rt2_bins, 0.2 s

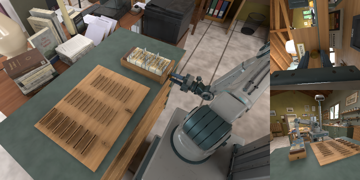R 273 -360 15, 100 -5 0, 1 3 -100, 34. Base. Camera 156 260 697, 32 -50 -81, -86 -52 -2

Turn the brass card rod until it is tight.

0 128 128 128 45 133 128 177 128 128 128
